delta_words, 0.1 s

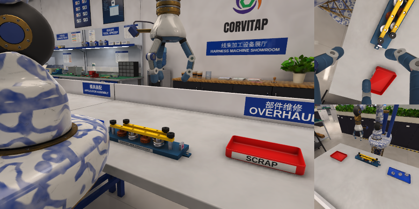R 27 36 501, 0 100 0, 62 0 78, 78, tips 0 -52 147, 39 22 147, -39 22 147. Base. Camera 1111, 0 22 98, 100 0 0

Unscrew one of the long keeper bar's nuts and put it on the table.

R right 2 down 16 away 7 cw 20 close 19t500508500i489494500m511494500 B500500500
